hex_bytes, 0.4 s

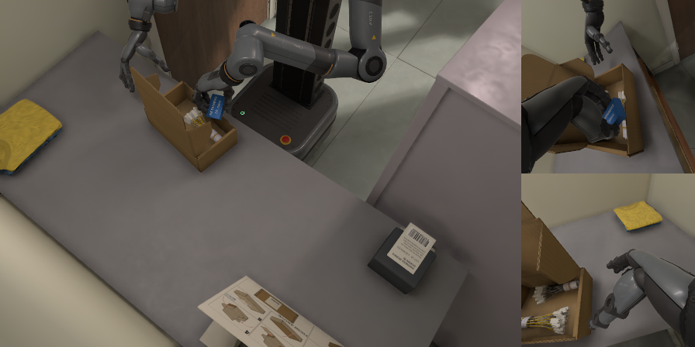R -320 1045 837, 46 73 -50, -87 27 -40, 96, tips 17 -12 121, 29 104 124, 6 107 125, -18 107 121. L -112 1012 723, 1 98 -19, 95 -6 -30, 37, tips 16 -18 123, 26 -72 124, 6 -71 124, -14 -66 121. Base. Camera 1146, 1 89 45, 100 -1 0

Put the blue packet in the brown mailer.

8008008008008008000008008008008008008008008008008008008006FE4C29618117F5804C5F800800800800800800800800800800800800800800800
